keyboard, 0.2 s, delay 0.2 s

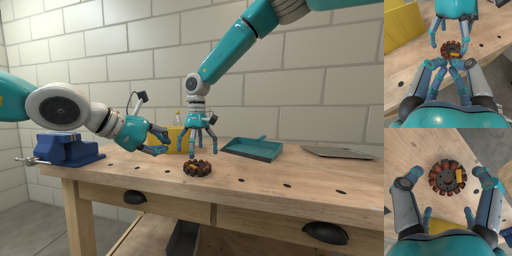R 16 125 431, 0 100 -1, -97 0 26, 112, tips 0 -63 123, 62 0 123, 0 63 123, -63 0 123. L -79 87 349, 61 46 65, 74 -63 -24, 10, tips 0 13 123, 11 0 123, 0 -11 123, -11 0 123. Camera 201, 0 12 99, 100 0 0

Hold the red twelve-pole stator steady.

R> f4 s1 x1 L> x10 thumb 0 -3 0 index -3 0 0 middle 0 3 0 ring 3 0 0
